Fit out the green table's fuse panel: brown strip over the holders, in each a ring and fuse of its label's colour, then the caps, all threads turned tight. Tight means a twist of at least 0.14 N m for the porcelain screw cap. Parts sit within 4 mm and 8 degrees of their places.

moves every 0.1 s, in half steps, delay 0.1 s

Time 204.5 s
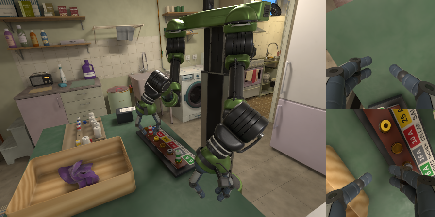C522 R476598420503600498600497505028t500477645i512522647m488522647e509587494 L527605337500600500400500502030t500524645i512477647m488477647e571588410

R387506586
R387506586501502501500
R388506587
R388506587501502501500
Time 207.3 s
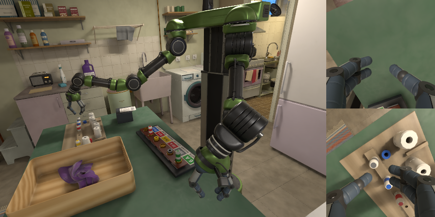C522 R344608518501600500600499496028t500477645i512522647m488522647e445565536 L527605337500600500400500502030t500524645i512477647m488477647e571588410

R495508506
hold
hold
hold
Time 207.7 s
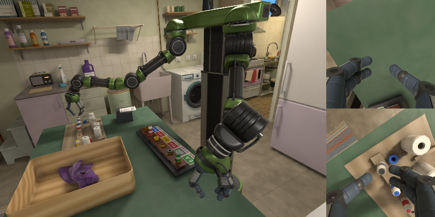C522 R342611520500600500600500496028t500477645i512522647m488522647e443563537 L527605337500600500400500502030t500524645i512477647m488477647e571588410

hold
hold
R506500500
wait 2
R503498500
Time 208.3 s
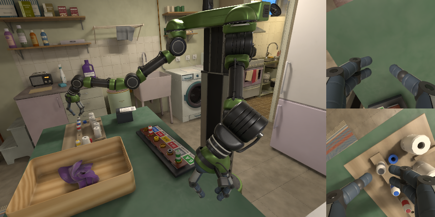C522 R342611520500600500600500496028t500477645i512522647m488522647e444564537 L527605337500600500400500502030t500524645i512477647m488477647e571588410

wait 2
R501508499
R501522499
R501538499
R500546500t500503500i500497500m500497500
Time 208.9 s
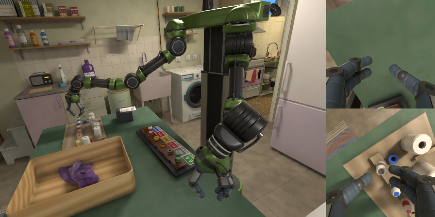C522 R342613519501600500600499496028t500477645i512522647m488522647e444564537 L527605337500600500400500502030t500524645i512477647m488477647e571588410

R501544501t500503499i500498499m500497499
R501532501t500503500i500497500m500497500
R504518501t500502499m500497499
Rt500501500m500499500
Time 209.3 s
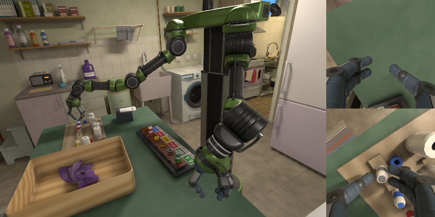C522 R342620519501600500600499496023t500479645i512520646m488520646e444564537 L527605337500600500400500502030t500524645i512477647m488477647e571588410

Rt500502500i500498500m500498500
R501498501t500501501i500497500m500498500
Rt500503501i500495500m500496500
Rt500504500m500495500
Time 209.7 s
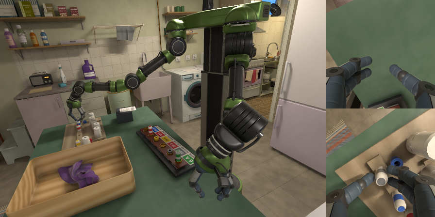C522 R342621519500600500600500496020t500481645i512518646m488518646e444564537 L527605337500600500400500502030t500524645i512477647m488477647e571588410

Rt500505500i500495500
Rt500501500i500498500m500498500
Rt500504499i500498499m500498499
Rt500507497i500495498m500496498
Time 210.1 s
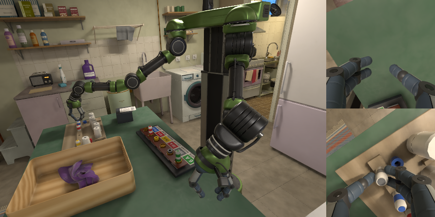C522 R342621519500600500600500496015t500483646i512515647m488515647e444564537 L527605337500600500400500502030t500524645i512477647m488477647e571588410

Rt500510496i500493497m500494497
Rt500509496
R504494501m500493498
R504488501t500508497i500493497
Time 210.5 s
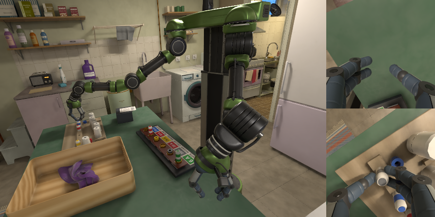C522 R342621519500600500600500496012t500485645i512514646m488514646e444564537 L527605337500600500400500502030t500524645i512477647m488477647e571588410

R503474500
R504458498
R517438491
R536422479500498500500
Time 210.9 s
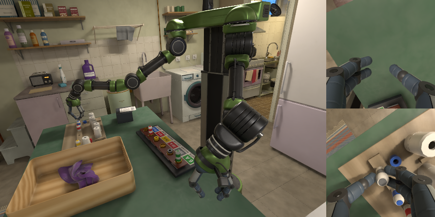C522 R342617519500600500600500496012t500485645i512514646m488514646e444564537 L527605337500600500400500502030t500524645i512477647m488477647e571588410

R565428460500496500500
R590444442
R608468428500494497500
R615484424500494497500
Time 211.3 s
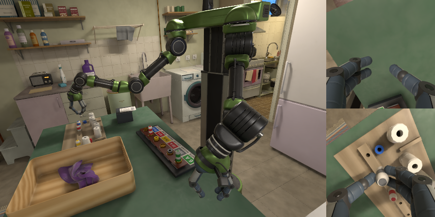C522 R352606512500600500600500498012t500485645i512514646m488514646e449571534 L527605337500600500400500502030t500524645i512477647m488477647e571588410

R618494424500494497500
R618498424500494500500
R618500424500494500500
R618500424
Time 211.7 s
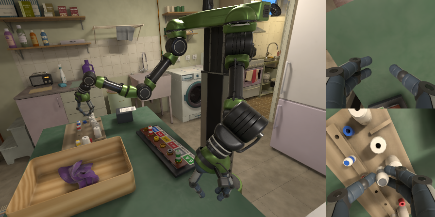C522 R372604499500600500600500502012t500485645i512514646m488514646e461582530 L527605337500600500400500502030t500524645i512477647m488477647e571588410

R616500425500494497500
R615500424500494497500
R615500424500494497500
R616500422500494500500
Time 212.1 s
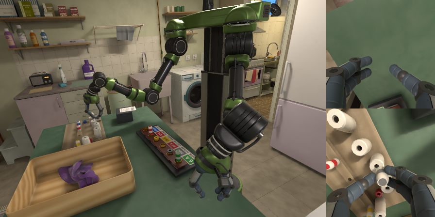C522 R391605485500600500600500505012t500485645i512514646m488514646e473590525 L527605337500600500400500502030t500524645i512477647m488477647e571588410

R616498425500494500500
R616498425
R615498424500496497500
R615498424500494497500
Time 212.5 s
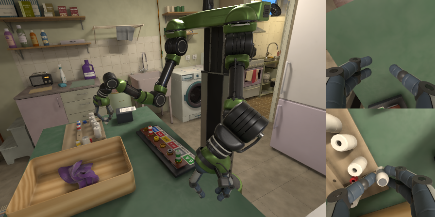C522 R411604472500600500600500508012t500485645i512514646m488514646e483594522 L527605337500600500400500502030t500524645i512477647m488477647e571588410

R613498425
R613498425499494499500t500507498m500492497
R615500427499494499500
R616498425
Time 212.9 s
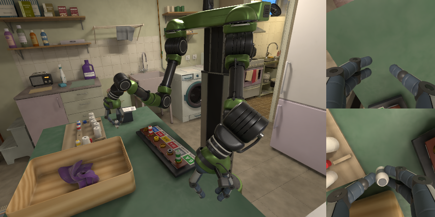C522 R430604459500600500599500511012t500485645i512514646m488514646e492596517 L527605337500600500400500502030t500524645i512477647m488477647e571588410

R616498425500494500500
R615498424500494500500
R613498425500494500500
R613498425499494499500
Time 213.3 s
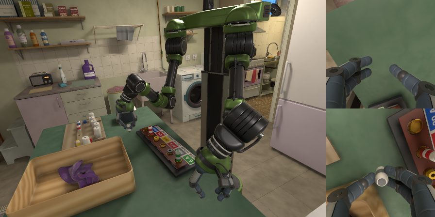C522 R450604446500600500599500515012t500484645i512514646m488514646e500597512 L528605337500600500400500502030t500524645i512477647m488477647e571588410

R615498427
R615498427499494499500
R615498427
R613498425500494500500
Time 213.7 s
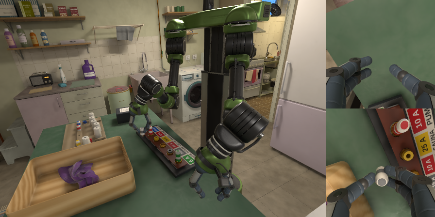C522 R469604433500600500598500518012t500484645i512514646m488514646e507595506 L527605337500600500400500502030t500524645i512477647m488477647e571588410

R613498425500494500500
R613500425499494499500
R607504433499494499500
R594510440
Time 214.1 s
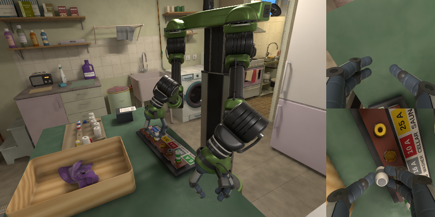C522 R488604419500600500598500521012t500484645i512514646m488514646e514591499 L528605337500600500400500502030t500524645i512477647m488477647e571588410

R569518458
R544522473
R521518489
hold
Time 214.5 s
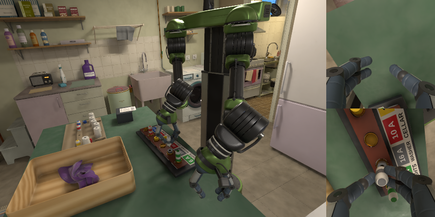C522 R500608412500600500597500522012t500484645i512514646m488514646e520588494 L528605337500600500400500502030t500524645i512477647m488477647e571588410

hold
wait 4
R499498504
hold
R499498504
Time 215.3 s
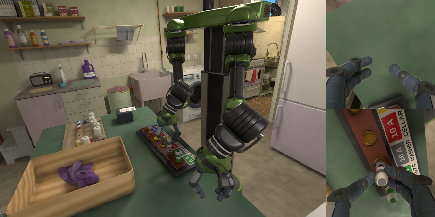C522 R500608412500600500597500522012t500484645i512514646m488514646e520588494 L528605337500600500400500502030t500524645i512477647m488477647e571588410

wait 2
R500506503499498499500
R500516503497498497500
R500522503
R499524504
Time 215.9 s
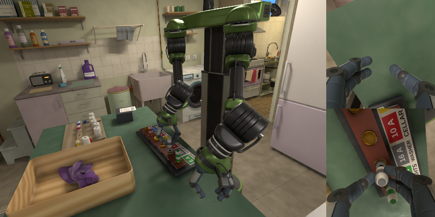C522 R500609412501600499597499523012t500484645i512514646m488514646e520589495 L528605337500600500400500502030t500524645i512477647m488477647e571588410

R500520503499500499500
R500518503
hold
hold
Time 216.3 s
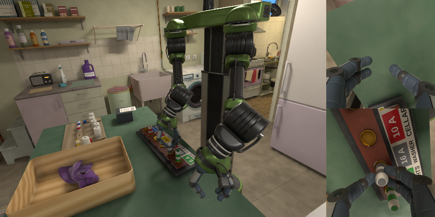C522 R500613412502600498597498523012t500484645i512514646m488514646e520590497 L527605337500600500400500502030t500524645i512477647m488477647e571588410

hold
hold
Rt500504499i500497500m500496499
R500496503t500501500i500499500m500499500
Rt500498500i500501500m500502500
